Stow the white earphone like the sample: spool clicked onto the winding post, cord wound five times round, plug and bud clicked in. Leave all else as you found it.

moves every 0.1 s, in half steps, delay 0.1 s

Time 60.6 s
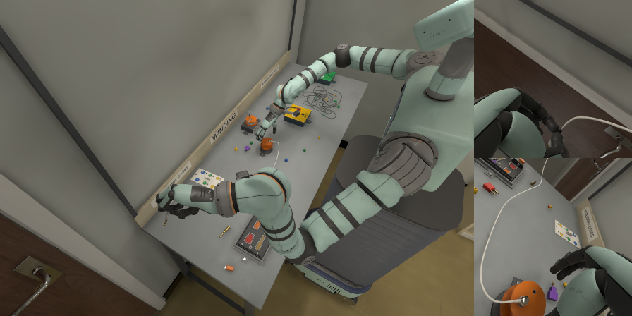C550 R524704451500600501419500442068t513499604i518579605m504580605e603638500 L459612309431571486572569496000t515469591i516455592m505463556e533664311

hold
hold
hold
hold
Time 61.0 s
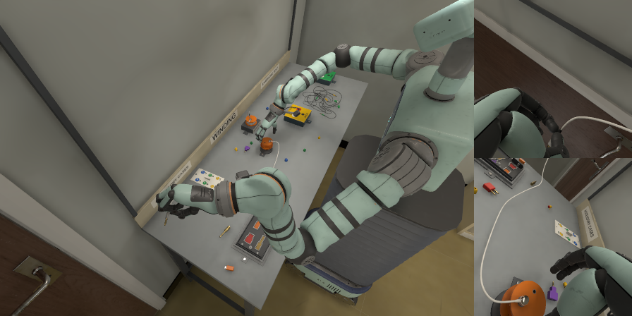C550 R524704451500600501419500442068t513499604i518579605m504580605e603638500 L459612309431571486572569496000t515469591i516455592m505463556e533664311

hold
R503508501
R503520501
R502530499
R504536499
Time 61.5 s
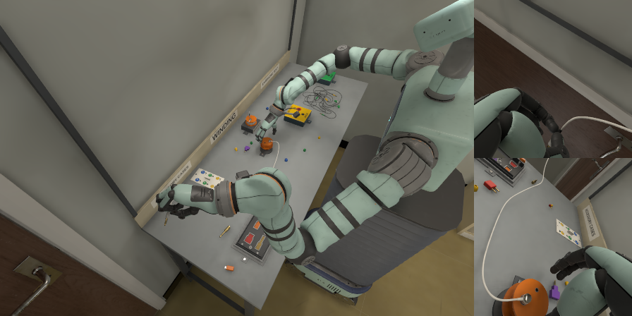C550 R524707451500600501419500442068t513499604i518579605m504580605e603639499 L459612309431571486572569496000t515469591i516455592m505463556e533664311

R503532501
R503524501
R502510499
hold
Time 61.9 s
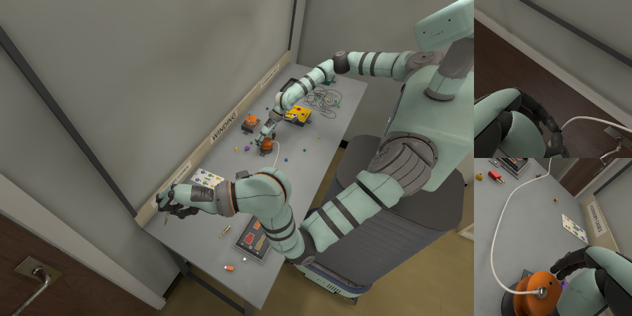C550 R524714451500600501419500442068t513499604i518579605m504580605e603644497 L459612309431571486572569496000t515469591i516455592m505463556e533664311

R504498501
Rt500505500i500496500m500497500
Rt500507500i500493500m500495500
Rm500495500
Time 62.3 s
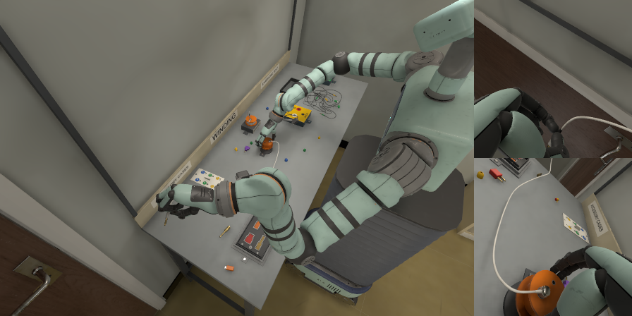C550 R524715451500600501419500442064t513501604i517577605m504578605e603644497 L459612309431571486572569496000t515469591i516455592m505463556e533664311

Rt499506500i500494500m500495500
Rt499506500i500494500m500495500
Rt500506500i500494500m500495500
Rt500501500i500494500m500495500
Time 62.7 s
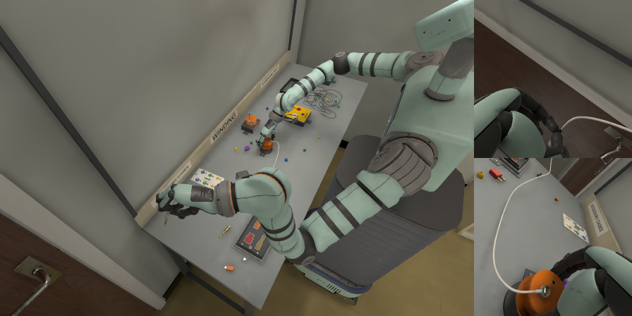C550 R524715451500600501419500442050t513508604i517570605m504572605e603644497 L459612309431571486572569496000t515469591i516455592m505463556e533664311

Rt500499500i500495500m500495500
Ri500500501m500495500
Ri500501500m500495500
Rm500495500
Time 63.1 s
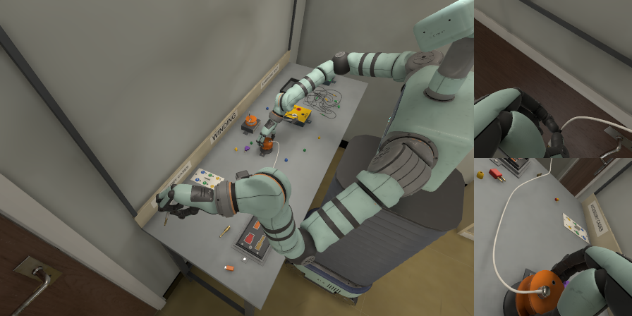C550 R524715451500600501419500442047t513507604i517567606m504566605e603644497 L459612309431571486572569496000t515469591i516455592m505463556e533664311

Rm500495500
Rm500495500
Rt500508500i500496500m500499500
Rt501521497i500488498m500495498
Rt502532493i500480496m500491497
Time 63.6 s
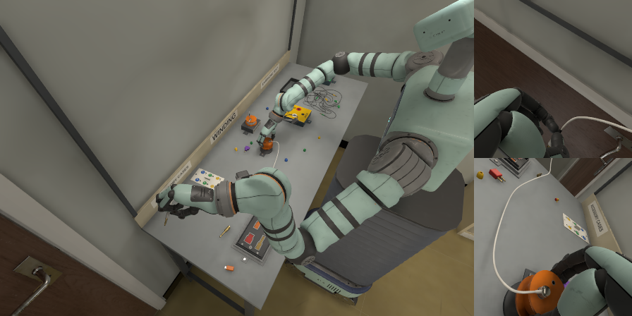C550 R524715451500600501419500442045t513508604i518567605m504562606e603644497 L459612309431571486572569496000t515469591i516455592m505463556e533664311

Rt503534491i499480495m500489496
Rt502534491i499479495m500486496
Rt501526494i499484497m500489497
Ri499483497
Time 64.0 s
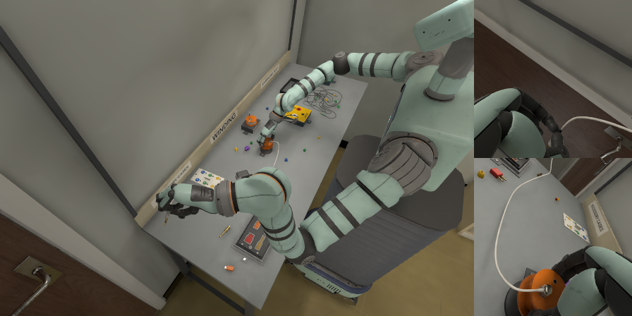C550 R524715451500600501419500442038t513512604i518563605m503561605e603645497 L459612309431571486572569496000t515469591i516455592m505463556e533664311

Rt501524495i499486498m501490498
Rt501527493i499484496m501489497
Rt501531492i499481495m501488497
Rt501529493i499482496
Rt501526494i500485497m500490497
Rt501529493i500483496m500489497
Rt501533491i499481495m500488496
Rt502534490i499480495m501487496
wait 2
R502488499
R502482499
R502478499
R502474499
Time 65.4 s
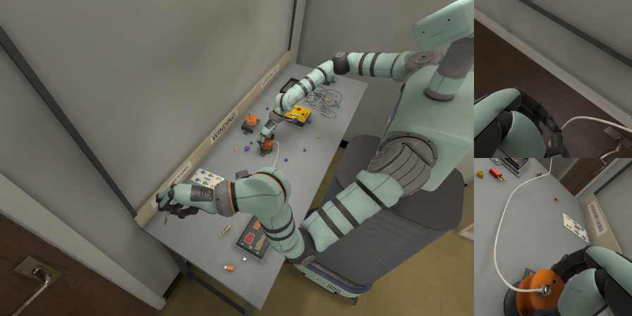C550 R524715451500600501419500442038t514512604i519563605m504561605e603644497 L459612309431571486572569496000t515469591i516455592m505463556e533664311

R502474499i498479494m500488496
Rt502525494i498484496m500490497
Rt502522495i498486497m500491497
Ri499486497
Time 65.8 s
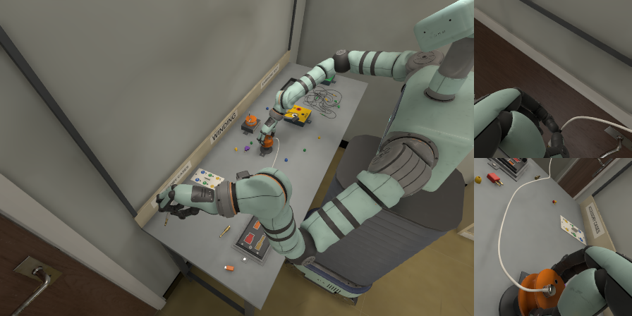C550 R524711451500600501419500442036t513514604i518563605m504561605e603643498 L460612309431571487572569496000t515469591i516455592m505463556e533664311

hold
hold
hold
R504496499500492500500
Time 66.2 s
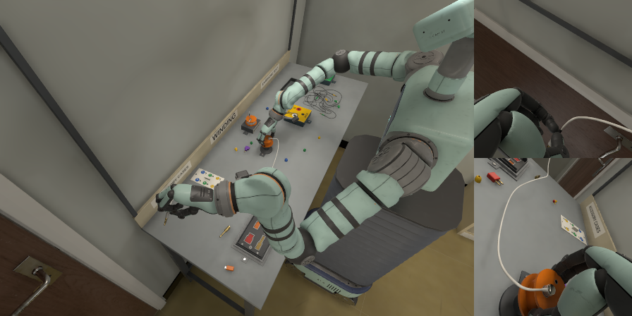C550 R524712451500600501419500442036t514514604i518563605m503561605e603643498 L459612309431571486572569496000t515469591i516455592m505463556e533664311

R502498499500482500500
R503500501500474500500
R503498501500466500500
R503498501500444500500t501524495i499485497
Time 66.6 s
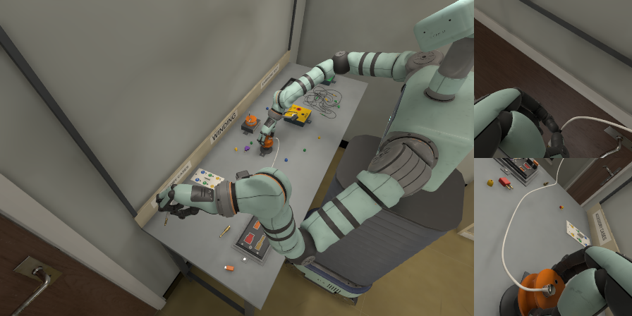C550 R524712451500600501426501432036t514514604i518563605m503561605e602644497 L459612309431571486572569496000t515469591i516455592m505463556e533664311

R503496501500422500500t501527493i499483496m500490497
R504496499500412500500t501530491i499481495m500489496
R504496499500412500500t502532490i499480494m500488496
R504496499500424500500m501488496
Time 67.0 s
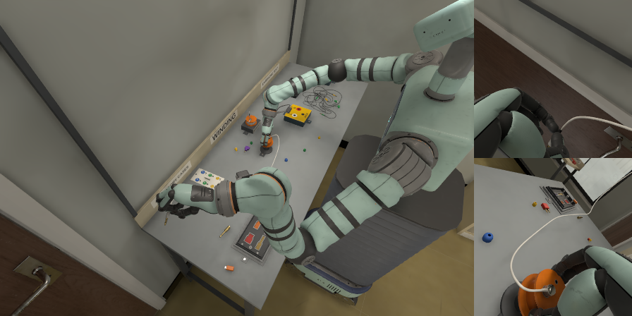C550 R524712451500600501470501404036t513514604i518563605m503561605e597649488 L459612309431571486572569496000t515469591i516455592m505463556e533664311

R502498499500442500500t502531491i499480495
R503504501502468499500
R504506501
R504508501t502528493i499482496m501489497
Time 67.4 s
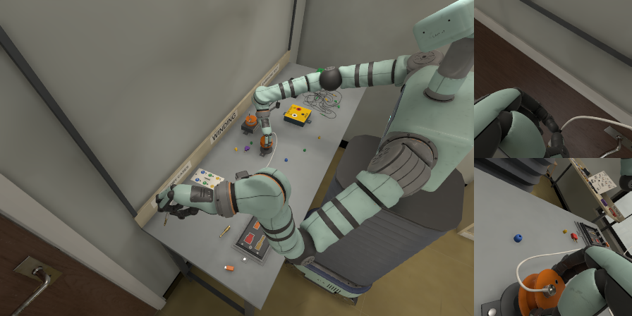C550 R524713451500600500513500401035t513514604i518563605m503561605e587648474 L459612309431571486572569496000t515469591i516455592m505463556e533664311

R505508502t501522495i499486497m500491497 L505494502
Rt501523495i499485497
Rt501526493i499482496m500489497
Rt502530492i499480495m501488497
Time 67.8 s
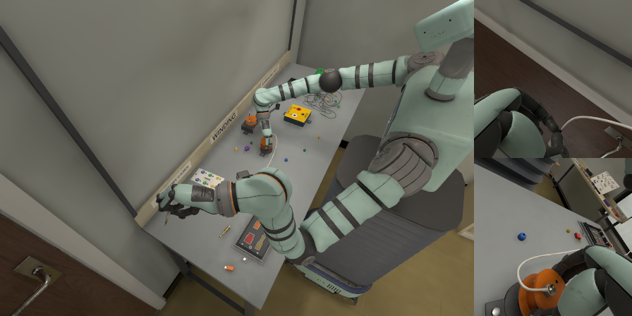C550 R524715451500600500514500401036t513514604i518563605m503561605e587649473 L460612309431571487572569496000t515469591i516455592m505463556e533664311

Rt502531490i499479494m501487496
Rt502531491
Rt501519496i500487498m501492498
R503498501t500503500i500498500m500499500
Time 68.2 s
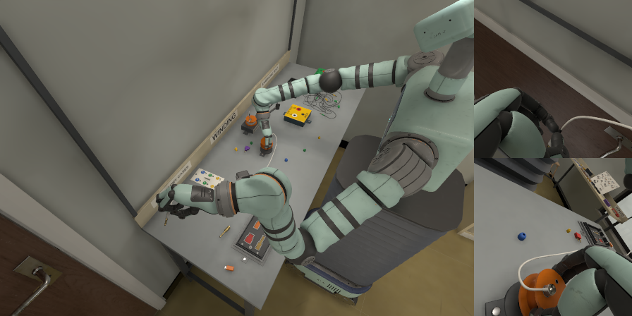C550 R524715451500600500514500401035t513514604i518563605m503561605e587649473 L459612309431571486572569496000t515469591i516455592m505463556e533664311

Rt500499500i500501500m500501500
Rt500499500i499501500m500501500
Rt500499500i500501500m500502500
Rt500498500i500501500m500502500
